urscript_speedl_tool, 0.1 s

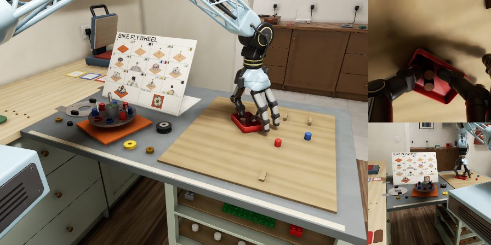R 221 433 849, 1 100 -1, 67 -1 -75, 22, tips 0 -24 175, 30 95 176, 0 22 177, -30 95 176. Camera 474, -1 48 88, 100 2 0

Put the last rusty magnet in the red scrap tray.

speedl(in_tool([0.000, 0.001, -0.029, 0.00, 0.00, 0.00]), a=5)
rq_move(208)
set_thumb([0.000, -0.009, -0.001])
set_index([0.000, 0.051, -0.028])
set_middle([0.000, 0.017, -0.002])
set_ring([0.000, 0.061, -0.030])
